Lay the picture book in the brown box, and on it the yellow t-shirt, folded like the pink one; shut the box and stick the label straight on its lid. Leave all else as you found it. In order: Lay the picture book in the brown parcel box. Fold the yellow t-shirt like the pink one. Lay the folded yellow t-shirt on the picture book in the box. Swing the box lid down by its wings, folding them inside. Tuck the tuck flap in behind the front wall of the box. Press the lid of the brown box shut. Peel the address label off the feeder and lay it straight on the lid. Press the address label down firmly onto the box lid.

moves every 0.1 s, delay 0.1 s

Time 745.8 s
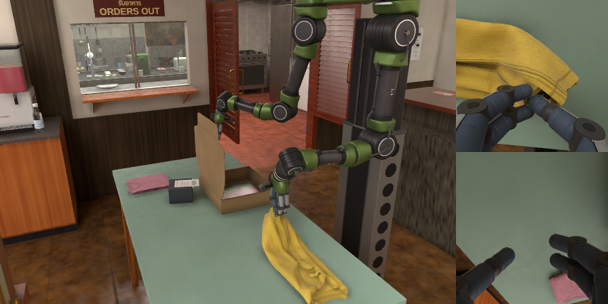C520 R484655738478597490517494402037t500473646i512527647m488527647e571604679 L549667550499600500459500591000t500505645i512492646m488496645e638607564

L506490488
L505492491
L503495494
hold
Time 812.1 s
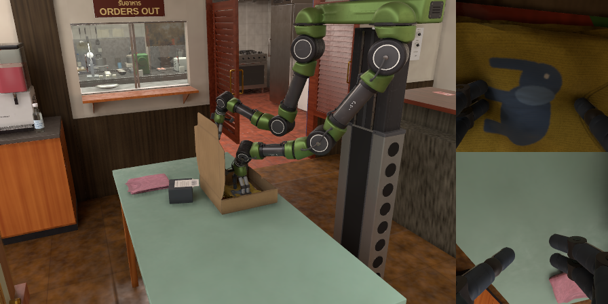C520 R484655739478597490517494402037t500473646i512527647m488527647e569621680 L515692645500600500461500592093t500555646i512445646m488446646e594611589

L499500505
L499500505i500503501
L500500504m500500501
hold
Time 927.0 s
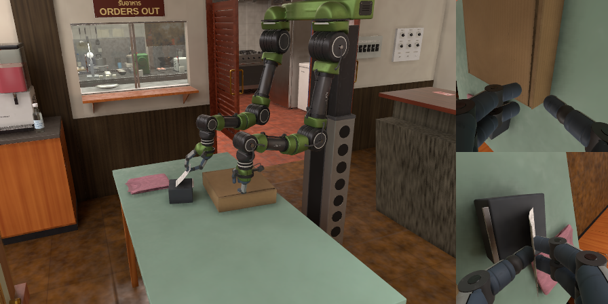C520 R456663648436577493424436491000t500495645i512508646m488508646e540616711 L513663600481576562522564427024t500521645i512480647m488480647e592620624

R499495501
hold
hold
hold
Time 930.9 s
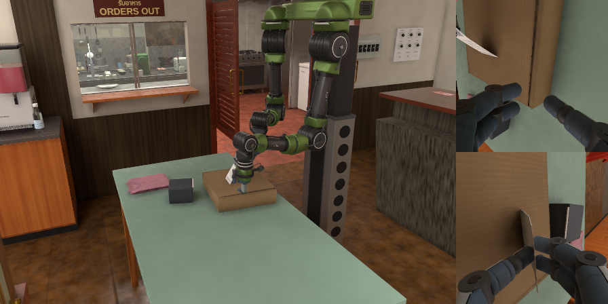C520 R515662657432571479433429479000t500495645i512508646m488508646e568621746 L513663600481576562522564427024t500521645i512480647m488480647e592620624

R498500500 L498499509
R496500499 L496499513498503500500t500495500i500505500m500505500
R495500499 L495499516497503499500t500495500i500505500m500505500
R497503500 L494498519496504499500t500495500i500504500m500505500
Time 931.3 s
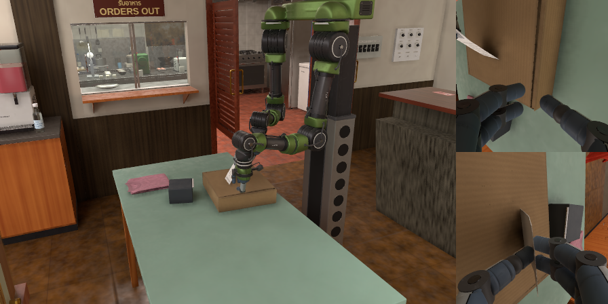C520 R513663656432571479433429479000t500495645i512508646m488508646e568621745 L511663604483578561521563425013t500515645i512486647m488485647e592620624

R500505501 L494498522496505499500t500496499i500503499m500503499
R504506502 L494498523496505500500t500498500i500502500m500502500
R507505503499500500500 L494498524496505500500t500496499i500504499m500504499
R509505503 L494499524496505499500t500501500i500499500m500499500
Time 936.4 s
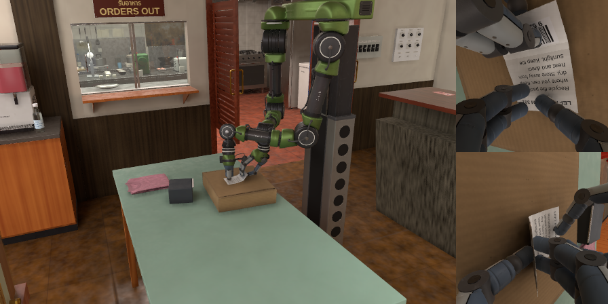C520 R521677659432571479432429479000t500495645i512508646m488508646e568620750 L503677654501590543499543410006t500512646i512489647m488489647e588620634

L501503501
L501503500
L502503500
L501504500t500501500
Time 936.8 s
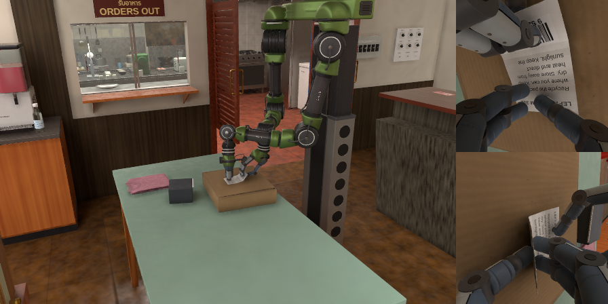C520 R521676659432571479433429479000t500495645i512508646m488508646e568620750 L503678654501590543499543410004t500510645i512489647m488489647e588620634

Lt500502500
L501504501
L501499501t500504502
Lt500505502
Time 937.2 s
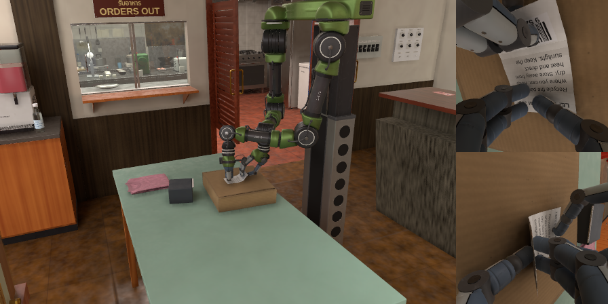C520 R521677659432571479433429479000t500495645i512508646m488508646e568620750 L503678654501590543499543410003t500509644i512489647m488489647e588620634

hold
Lt500505502
hold
Lt500505502
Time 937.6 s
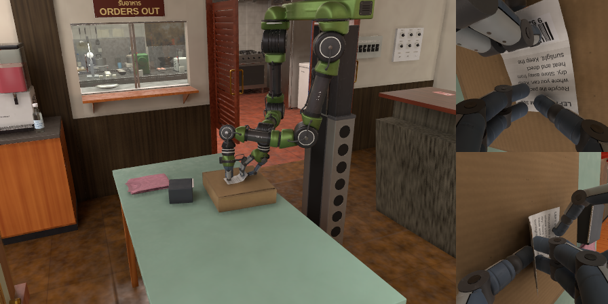C520 R521676659432571479432429479000t500495645i512508646m488508646e568620750 L503678655501590543499543410005t500511645i512489647m488489647e588620634

hold
L502501500
L502502500t500505502
hold
hold
Lt500506502
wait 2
Rt500504498i500495498m500496498
Rt500500499i500499500m500499500
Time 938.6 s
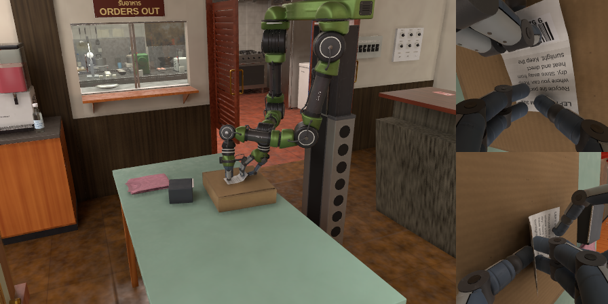C520 R521677659432571479433429479000t500494645i512508646m488508646e568620750 L503678655501590543499543410005t500511645i512489647m488489647e588620634

R501499500t500498500i500502500m500502500
Rt500497500i500503500m500503500 Lt500507503
Rt500496500i500504500m500504500
Rt500492500i500505500m500505500
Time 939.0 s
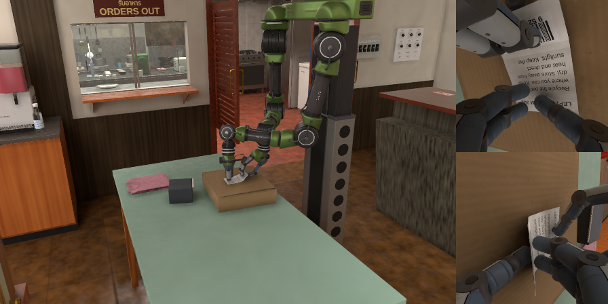C520 R521676659432571479433429479003t500491645i512511646m488511646e568620750 L503678655501590543499543410005t500511645i512489647m488489647e588620634

Rt500492500i500503500m500503500 L502503500
Rt500493500 Lt500508502
R501499500t500495501m500501501
hold
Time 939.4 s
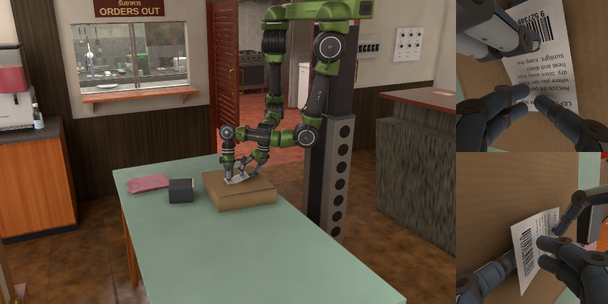C520 R521676659432571479433429479013t500483645i512513646m488513646e568620750 L503678655501590543499543410005t500511645i512489647m488489647e588620634

R502497501
R503497501t500499500
R505497502t500501500
R506496502 Lt500509503
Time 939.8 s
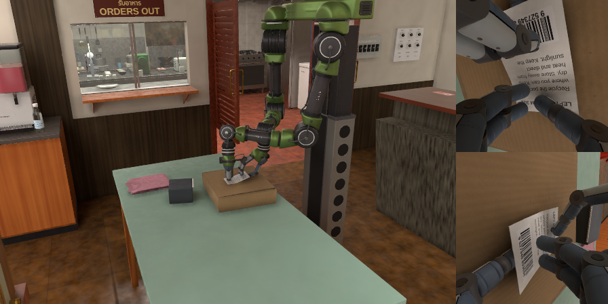C520 R521676659432570479433429480014t500483646i512513646m488514647e568620751 L503678655501590543499543410005t500511645i512489647m488489647e588620634

R508495503
R510494503
R511493504t500501500
R511492503
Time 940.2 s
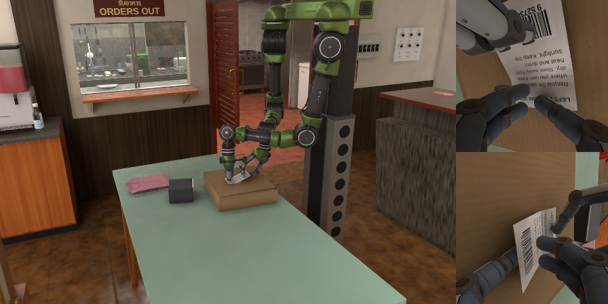C520 R523674660432570479433429479013t500484646i512513646m488514647e568620752 L503678655501590543499543410005t500511645i512489647m488489647e588620634

R511492503t500501499 Lt500510504
R512491503t500501499
R512491504
R513491504
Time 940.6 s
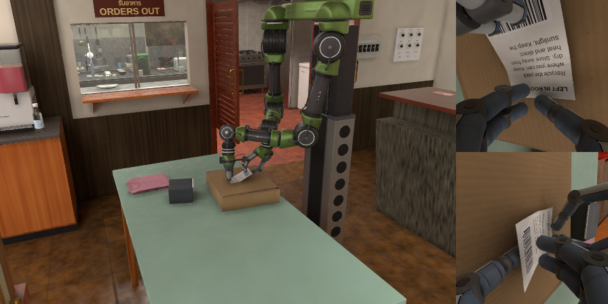C520 R527671661432570479433429479012t500485645i512513646m488514647e568620754 L503678655501590543499543410006t500513646i512489647m488489647e588620634

R511492504t500501499
R510493503
R508494502 L502503500500500500500
R507495501 Lt500508502
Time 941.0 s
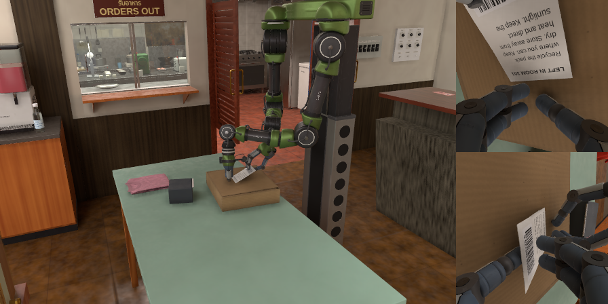C520 R530669662432571479433429479011t500486645i512513646m488514647e567619756 L503678655500590543499543410007t500513646i512489647m488489647e588620634

R505497501t500500501
Rt500499501
hold
hold
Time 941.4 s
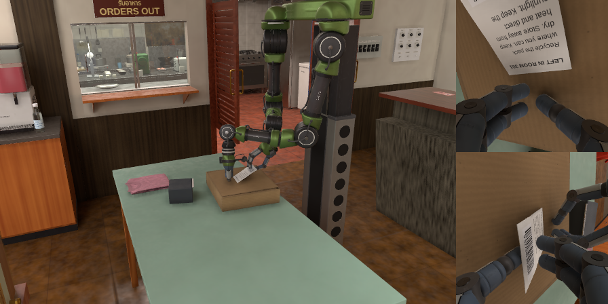C520 R531669662432571479433429479011t500485645i512513646m488514647e567619756 L503678655500590543499543410007t500513646i512489647m488489647e588620634

Lt500507502
hold
R500499499
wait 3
R501501500500500499500 L502501500t500506502
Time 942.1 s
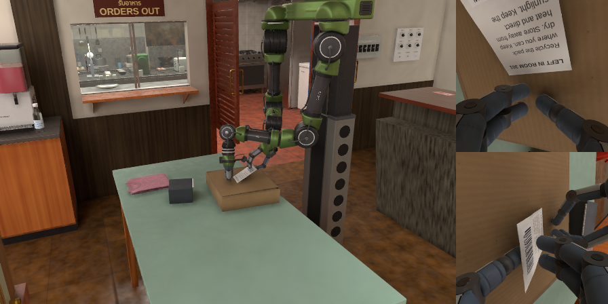C520 R531668662432571479432429479012t500485646i512513646m488514647e567619756 L503678655500590543499543410007t500513646i512489647m488489647e588620634

L502500500501501500500
R502502500501500498500 L503497499502502500500
R502503500502500497500 L503495499502502500500
R502504500502500495500 L504493499503503500500t500504501
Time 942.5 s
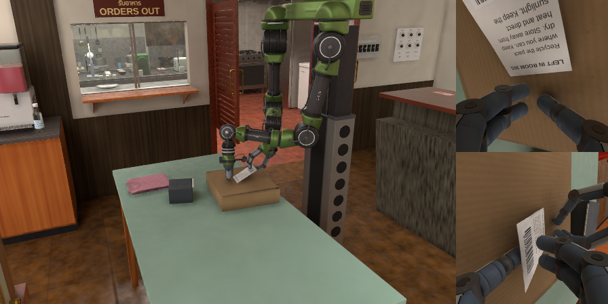C520 R531669662435573480430431479012t500485646i512513646m488514647e567619755 L503677654501590544497544410011t500517647i512489647m488489647e588620634

R502505500502499494500 L504492500503503500500
R502505501502499494500 L505492501504504500500t500496499
R503505501502500494500 L507494502505504499500t500495498
R502504501502500495500 L508496503505504499500t500495499
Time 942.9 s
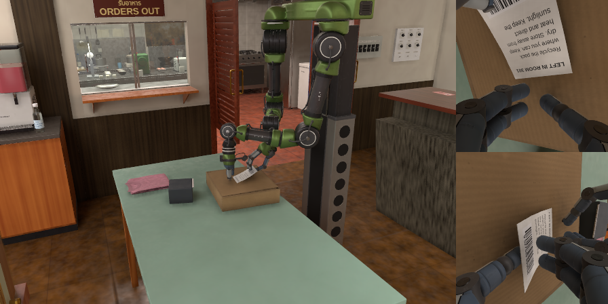C520 R532671662439577481426436477012t500485646i512513646m488514647e567620754 L504675655503588548494548412009t500515647i512489647m488489647e589620634

R502503500502500495500 L509498503505504499500t500497499
R501503500501500496500 L510498503504503500500
R501503500501500496500 L511499503504503500500
R501503500501500496500 L511499504504503500500
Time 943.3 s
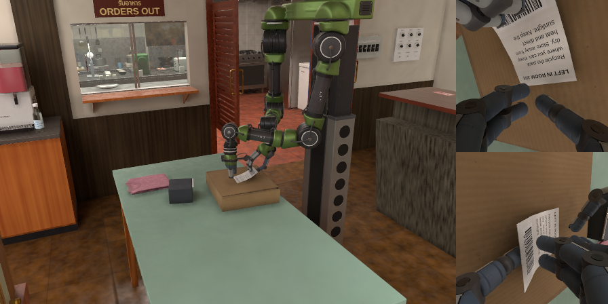C520 R532672662444581482423441476012t500485646i512513646m488514647e568620752 L507674656506585552491553415006t500512646i512489647m488489647e592621633

R502503500501500496500 L510500504504503500500
R502504500502500495500 L510501503504503499500
R501504501502500495500 L510503503504502499500
R501504501502500495500 L509503503504502499500
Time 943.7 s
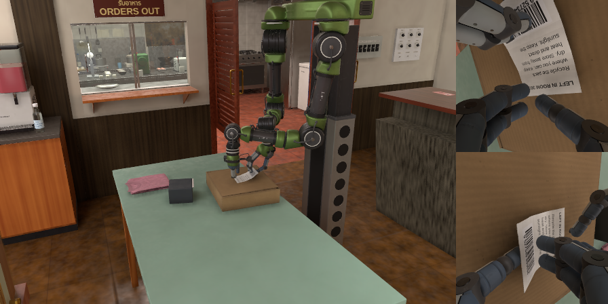C520 R532674662448584484420446475012t500485646i512513646m488514647e568620750 L511674657508582556488557418006t500512646i512489647m488489647e594621633

R501504501501500496500 L508503503504501500500
L507503502503501500500
R501502500500500498500 L505503502502501500500
hold
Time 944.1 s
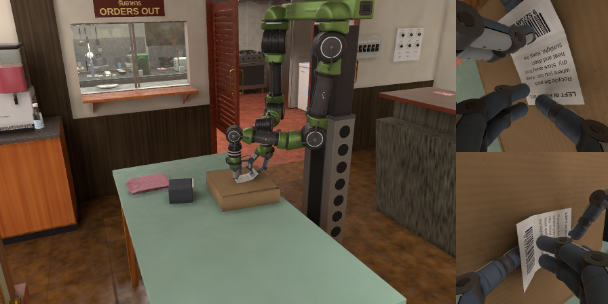C520 R532675662452586485418450474012t500485646i512513646m488514647e568620749 L513676658509580559487560421006t500512646i512489647m488489647e596621633

L502500501
hold
hold
hold
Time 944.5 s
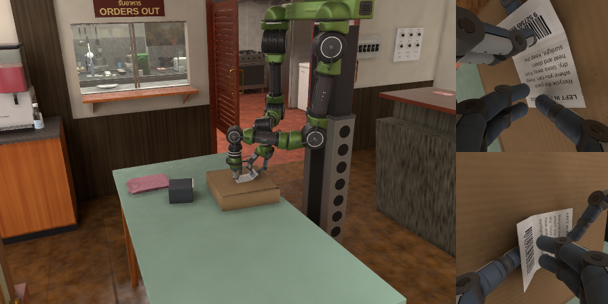C520 R532675662452587485417450474012t500485646i512513646m488514647e568620749 L513676658510580559487560421006t500512646i512489647m488489647e596621633

L502500500
L502501501
L503502501
L503503501
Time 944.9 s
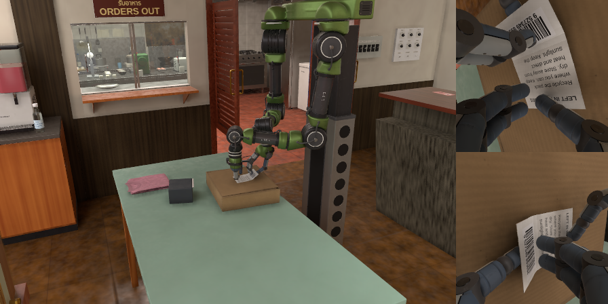C520 R532675662452587484418450474012t500485646i512513646m488514647e568620749 L514676658510580559487560421006t500512646i512489647m488489647e596621632

Rt500499500
L502503500
hold
L501503500
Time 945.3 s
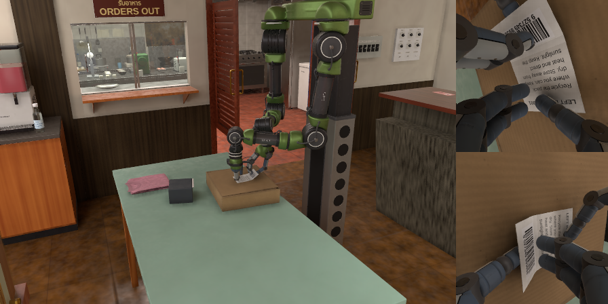C520 R532675662452587484417450474012t500484646i512513646m488514647e568620749 L514677658510580559487560421006t500512646i512489647m488489647e597621632

hold
Rt500501500 L501502501
L501502501
L501503501
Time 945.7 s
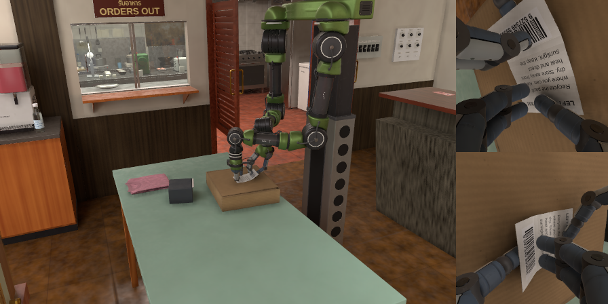C520 R532675662452587484418450474012t500485646i512513646m488514647e568620749 L514678658510580559487560421005t500511645i512489647m488489647e597621632

L501503501t500502501
L501503501
L501503501t500504502
L501504501t500505502
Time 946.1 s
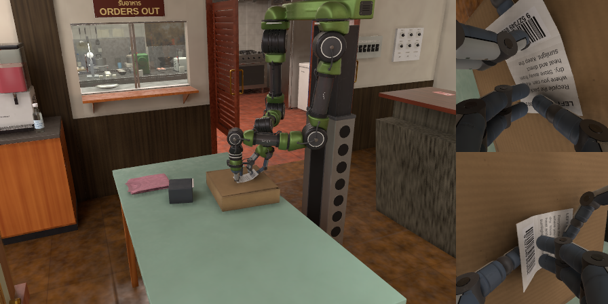C520 R532675662452586484418450474012t500485646i512513646m488514647e568620749 L514678658510580559487560421002t500509644i512489647m488489647e597621632

L501504501t500506502
L501504501t500507503
L501504502t500509503
L501505502t500510504
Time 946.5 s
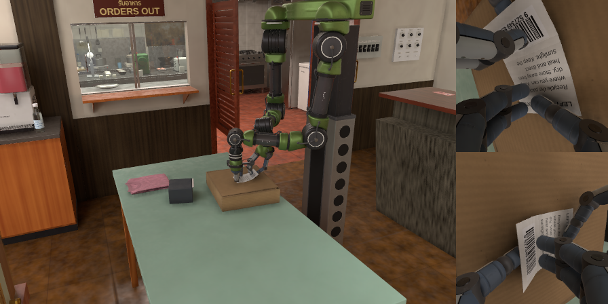C520 R533675662452586484418450474012t500485646i512513646m488514647e568620749 L514679658510580559487560421001t500507643i512489647m488489647e597621632

Lt500511504
Lt500512505
Lt500513505
L500500501t500514505
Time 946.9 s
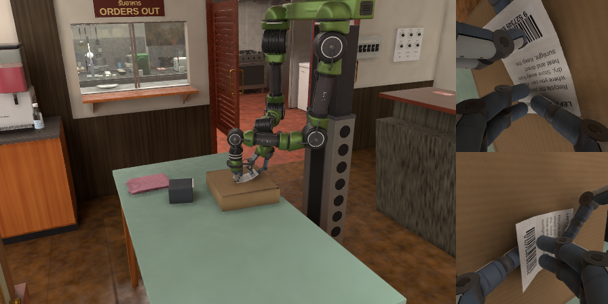C520 R533675662452586484418450474012t500485646i512513646m488514647e568620749 L514679658509580559487560421001t500507643i512489647m488489647e597621632

L501500501t500515505
Lt500516505
Lt500515505
Lt500515505
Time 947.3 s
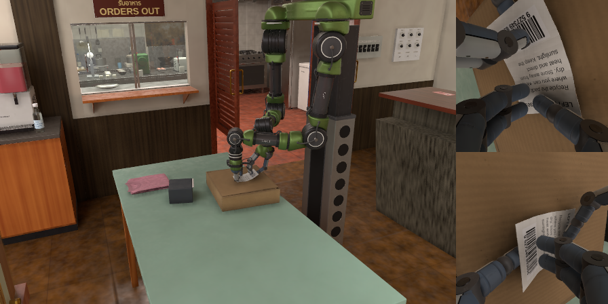C520 R533675662452586484418450474012t500485646i512513646m488514647e568620749 L514678658510580559487560421004t500510645i512489647m488489647e597621632

Lt500515505
hold
Lt500516504
R501500501501500499500
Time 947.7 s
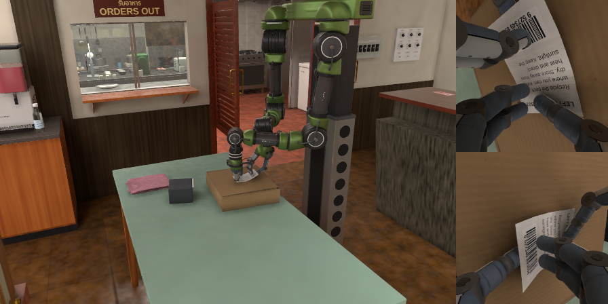C520 R533675662452586484418450474011t500485646i512513646m488514647e568620749 L514678658510580560487560421004t500511645i512489647m488489647e596621632

R501500501501500498500
R501501501501500498500 Lt500516504
R502501501501500498500 Lt500517505
R502501500501500498500
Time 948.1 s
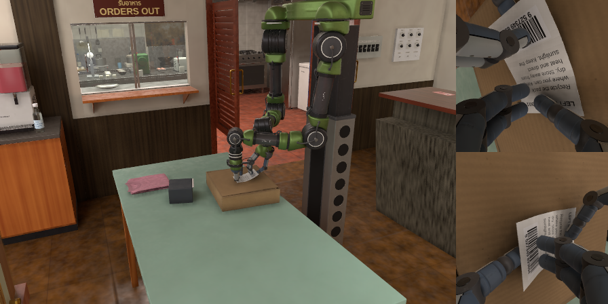C520 R533675663454588485417452473011t500485645i512513646m488514647e568621748 L514678658510580560487560421005t500511645i512489647m488489647e596621632

R502500500501500497500 L501504500
Lt500517504
R501500500501500498500
R502501501501500498500 Lt500518504
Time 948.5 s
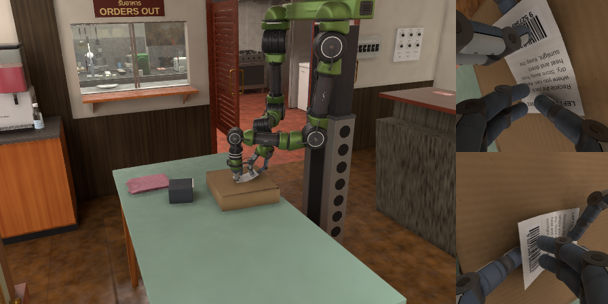C520 R533676663456589486415454473011t500485645i512513646m488514647e568621748 L514678658510580560487560421005t500511645i512489647m488489647e596621632

R502501501501500497500
hold
R501500500501500498500
R502500500
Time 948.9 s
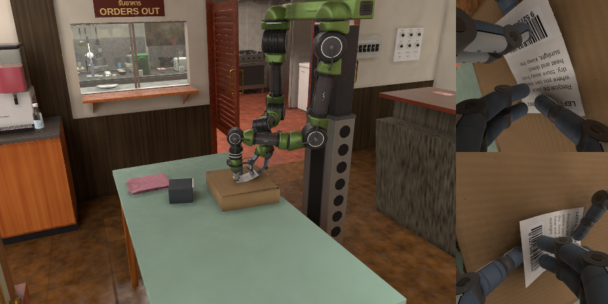C520 R534676663459590487414457472011t500485645i512513646m488514647e568621747 L514678659510580560487560421005t500511645i512489647m488489647e596621632

R502500500500500499500 Lt500518505
R502500500
R502500500
R502500500
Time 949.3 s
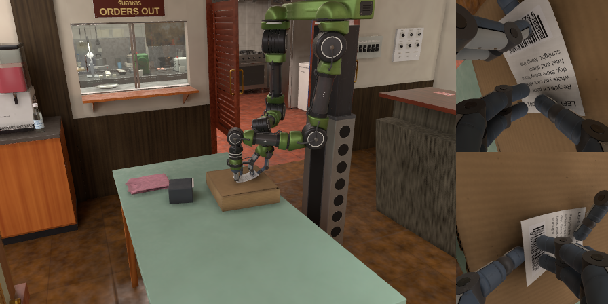C520 R535676663460591487414458472011t500485645i512513646m488514647e568621747 L514678659510580560487560421005t500512645i512489647m488489647e596621633

R502500500 Lt500519505
R502500500
R502500501
R502500501
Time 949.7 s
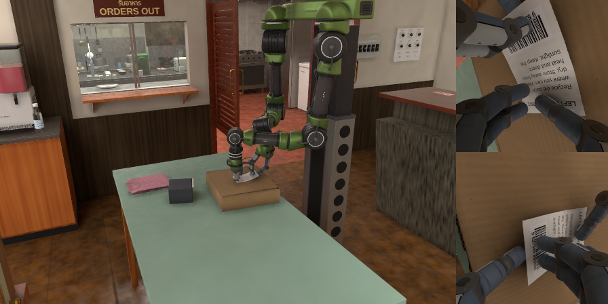C520 R535676663460591487414458472011t500485645i512513646m488514647e568621748 L514678659510580560487560421006t500512645i512489647m488489647e596621633

R502500501
R502500500
R502500500
R502500500
